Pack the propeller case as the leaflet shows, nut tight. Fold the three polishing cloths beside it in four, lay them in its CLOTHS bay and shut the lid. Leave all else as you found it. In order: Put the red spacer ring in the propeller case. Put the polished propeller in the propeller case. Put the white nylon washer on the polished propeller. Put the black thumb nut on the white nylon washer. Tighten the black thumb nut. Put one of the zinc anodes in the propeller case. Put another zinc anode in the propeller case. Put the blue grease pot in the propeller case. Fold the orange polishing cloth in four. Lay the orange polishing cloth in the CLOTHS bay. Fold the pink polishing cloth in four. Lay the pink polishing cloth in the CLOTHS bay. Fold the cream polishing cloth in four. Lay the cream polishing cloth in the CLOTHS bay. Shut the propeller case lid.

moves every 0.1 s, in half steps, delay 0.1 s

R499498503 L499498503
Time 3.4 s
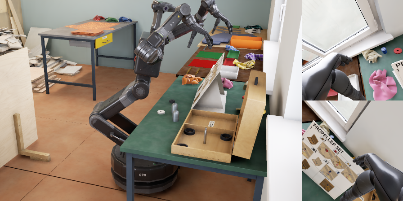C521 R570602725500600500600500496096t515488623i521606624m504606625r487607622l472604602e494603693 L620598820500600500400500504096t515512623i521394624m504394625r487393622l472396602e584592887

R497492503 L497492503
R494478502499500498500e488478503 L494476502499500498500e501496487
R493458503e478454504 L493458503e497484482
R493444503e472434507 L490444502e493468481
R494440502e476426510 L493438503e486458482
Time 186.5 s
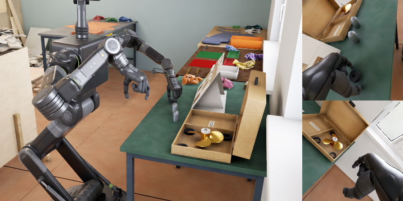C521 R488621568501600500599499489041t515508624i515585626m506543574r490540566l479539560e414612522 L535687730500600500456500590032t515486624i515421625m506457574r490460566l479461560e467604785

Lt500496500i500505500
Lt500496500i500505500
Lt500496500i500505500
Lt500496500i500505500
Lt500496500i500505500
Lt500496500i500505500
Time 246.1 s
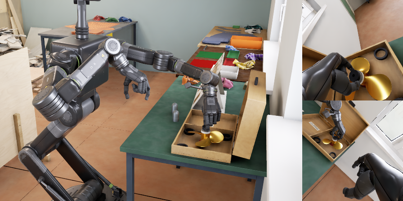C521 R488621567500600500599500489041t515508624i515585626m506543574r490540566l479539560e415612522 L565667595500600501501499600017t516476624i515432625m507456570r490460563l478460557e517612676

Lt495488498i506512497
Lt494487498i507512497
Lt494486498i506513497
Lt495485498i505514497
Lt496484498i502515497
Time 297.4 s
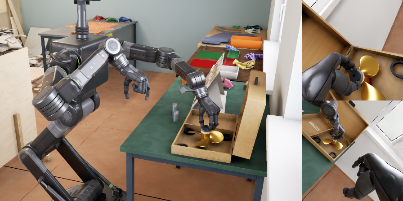C521 R488621567500600500599500489041t515508624i515585626m506543574r490540566l479539560e414612522 L566668596499600500439500579024t517476624i524435625m505438624r490457556l478458551e520610687

L495496498498508501500
L497496499500508500500t491471489
L495496498500508500500
L495496498500508500500
L495496498498510501500
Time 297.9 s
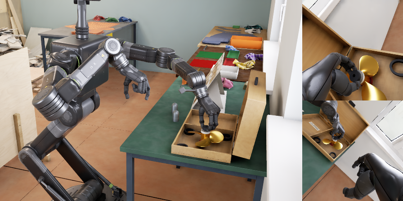C521 R488621567500600500599500489041t515508624i515585626m506543574r490540566l479539560e414612522 L566667596500600500442500581024t517477624i524435625m505438624r490457556l478458551e520611687

L493496498498512501500t502474491i497517494
L490496497498514501500t510481495i497518494
L490494497500516500500
L490496497501518502500t512481495
L490496495501518502500t512480494i496519493
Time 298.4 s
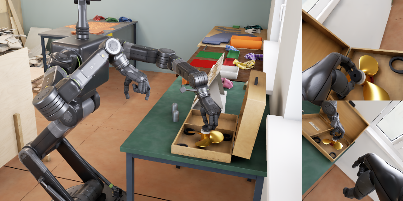C521 R488621567500600500599500489041t515508624i515585626m506543574r490540566l479539560e414612522 L566667596501600500449500586016t504469621i525436625m506441624r490457556l478458551e520612687

L488496496500516500500t512479494
L488496496498516501500t512479493m500504498
L488496496498516501500t513478493
L488496496499516503500
L485496495501516502500t513478492i497520492
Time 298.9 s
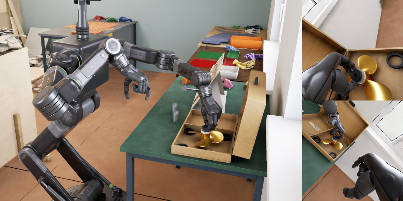C521 R488621567500600500599500489041t515508624i515585626m506543574r490540566l479539560e414612522 L567667596501600500460500592017t507470622i524435625m506442623r490457556l478458551e520613686

L485498495501516502500
L485498495500516500500t513477492i497521492m500503499
L485498495498512501500
L485498495499506503500
hold
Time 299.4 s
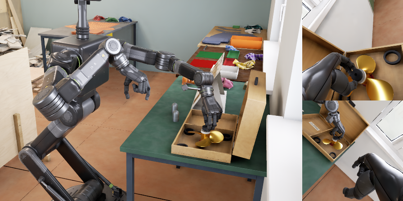C521 R488621567500600500599500489041t515508624i515585626m506543574r490540566l479539560e414612522 L567667596501600500471500596018t510471622i523434625m506442624r490457556l478458551e519614685

Lt513476492m500502499
hold
L483498494t507487497i499511497m500501500
L481498495t499500500i500501500m500501500
L478498494t500501500i500499500m500499500e501494497
L476498494t501501500i500499500m500498500
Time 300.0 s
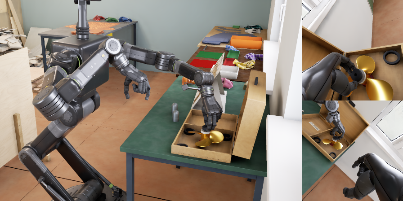C521 R488621567500600500599500489041t515508624i515585626m506543574r490540566l479539560e414612522 L567667596501600500471500596020t509473623i523433626m506442624r490457556l478458551e519614685

L476498494501502502500t502501500i500498500m500497500
L476498492t502502500i500498500m501497500
L476498492t504508500i500492499m501487500r500502504l500501503
Lt507513501i500487499m502481499r500501504
Lt508513501i500490500m501480499r500502507l501502506
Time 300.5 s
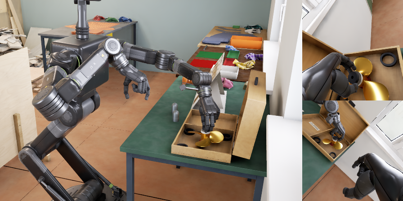C521 R488621567500600500599499489041t515508624i515585626m506543574r490540566l479539560e414612522 L564667595500600500472500596032t509479623i523429626m506433625r490457556l478459551e519613685

Lt504507501i501495500m500490500r500500504
Lt501500501m500499501r500500504l500500503
Lm500504501r500500502l500500502
Lr500500502
L499496503500496500500
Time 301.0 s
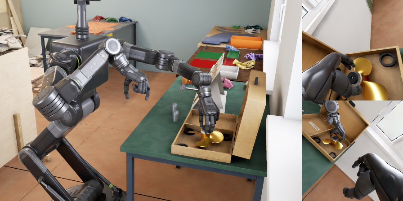C521 R488621567500600500599500489041t515508624i515585626m506543574r490540566l479539560e415612522 L563667594500600500472500596054t515488625i524420625m507418625r490459563l478460558e519613685

L499496503500488500500r500500501l501500501
L500496504500476500500r500501501
L500498504499468498500
L501498504499462498500r500501501
L501498502500460500500
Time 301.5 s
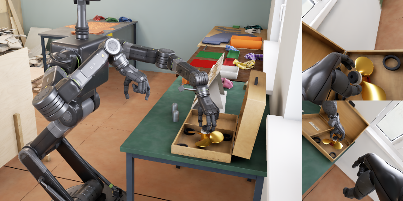C521 R488621567500600500599500489041t515508624i515585626m506543574r490540566l479539560e414612522 L563667595500600500459500591052t515487625i524420625m507420625r490459565l479461559e520612687

L501496504500460500500
L501496504500460500500
L501498504500460500500e498484490
L500498504500460500500
L499496503500460500500
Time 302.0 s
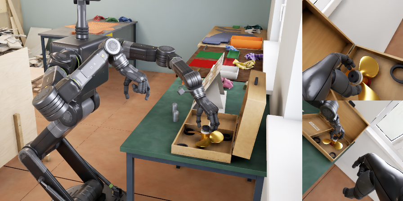C521 R488621567500600500599500489041t515508624i515585626m506543574r490540566l479539560e414612522 L564667595500600500428500569052t515487625i524420625m507420625r490460566l479461559e520608687

L501498502500462500500
L501498504500462500500
L502498506500460500500
L500498504500460500500
L500498504500460500500e489494468
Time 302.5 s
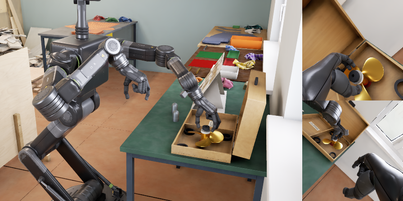C521 R488621567500600500599500489041t515508624i515585626m506543574r490540566l479539560e415612522 L565667595500600500410500544052t515487625i524420625m507420625r490460566l479461559e519607682

L501498502500460500500
L501496504499460498500
L500498504500462500500
L500498504500466500500
L501498502500472500500
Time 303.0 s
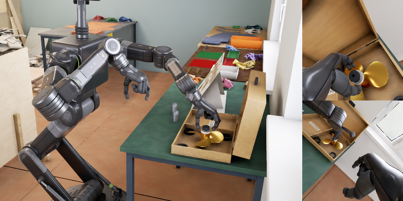C521 R488621567500600500599500489041t515508624i515585626m506543574r490540566l479539560e414612522 L565667596500600499400500508052t515487625i524420625m507420625r490460566l479461559e516606674

L501498502500478500500e488512475
L499496503502486499500
hold
L499496503
L499498503500500500500
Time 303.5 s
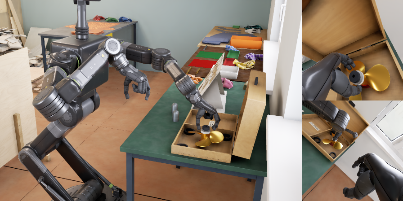C521 R488621567501600500599499489041t515508624i515585626m506543574r490540566l479539560e415612522 L565667596500600500400500494052t515487625i524420625m507420625r490460566l479461559e514608670

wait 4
Lt500495500i500505500m500505500
hold
Li500505500m500505500
Lt500495500i500505500m500505500
Li500505500m500505500
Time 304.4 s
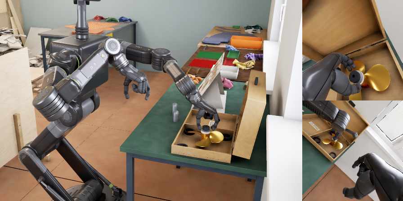C521 R488621567500600500599500489041t515508624i515585626m506543574r490540566l479539560e415612522 L565667596500600500400500494044t515483625i524424625m507424625r490460566l479461559e514608669

Lt500495500i500505500m500505500
Lt500495500i500505500m500505500
Lt500495500i500505500m500505500
Lt500500499i500505500m500505500
Li500505500m500505500
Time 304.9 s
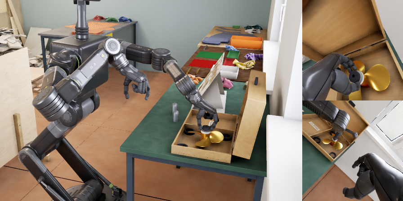C521 R488621567500600500599500489041t515508624i515585626m506543574r490540566l479539560e415612522 L565667596500600500400500494031t515478625i524432625m507432625r490460566l479461559e514608669

Li500505500m499500500
Lt500489498i499503499m500503498
Lt501479496i499505498m499506497r500500497l500500498
Lt501476494i498507497m500509496
Lt502478495r500500497l501500497
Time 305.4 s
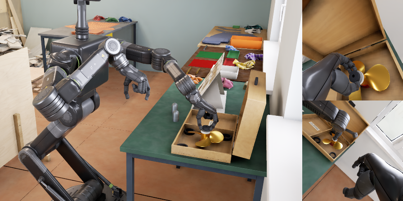C521 R488621567500600500599500489041t515508624i515585626m506543574r490540566l479539560e415612522 L565667596500600500400500494027t515477624i524435625m506435625r490460564l479460558e514608669

Li499509498r500500497
Ll501499498
Lt502478494i499510497m499510496r500500497l500500498
Lt501477493r500500497l500500498
Ll500500498
L500498504500504500500r500499497l500499498
L500496504500512500500
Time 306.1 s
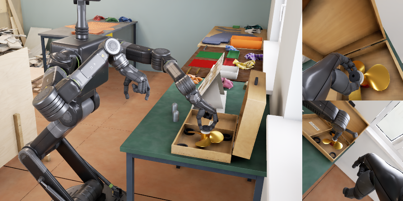C521 R488621567500600500599500489041t515508624i515585626m506543574r490540566l479539560e415612522 L565667596500600500400500494026t515476624i524435625m506435625r490460559l479460553e514608669

L501496504497518499500
L501496504497524499500r500499499l500499498
L501496504500526500500
L501496502500528500500
L501496502500526500500i498511497m500508497r500499499
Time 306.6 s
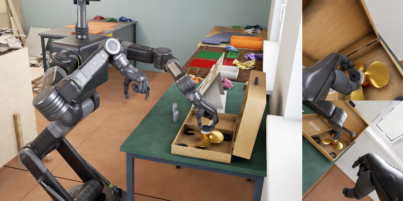C521 R488621567501600500599499489041t515508624i515585626m506543574r490540566l479539560e415612522 L565667596500600500400500510026t518476624i524434625m505436624r490459557l478459551e516608674

L501496502497526499500
L501496502499528498500t496477493r499499499
L499496503499528498500
L500496500500526500500t493477493
L500496500498524501500
